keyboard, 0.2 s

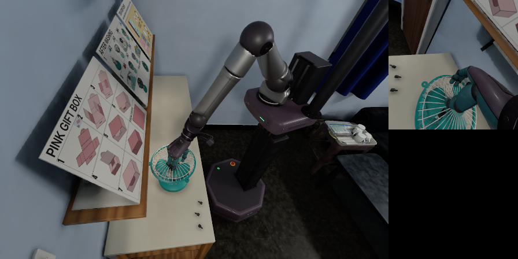R -18 728 470, -2 100 -1, -73 -2 -69, 38, tips 15 20 124, 24 73 125, 6 74 125, -10 40 66, -22 39 60. Base. Camera 957, 5 73 69, 100 -8 0

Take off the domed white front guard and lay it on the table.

> a13 r2 w22 e1
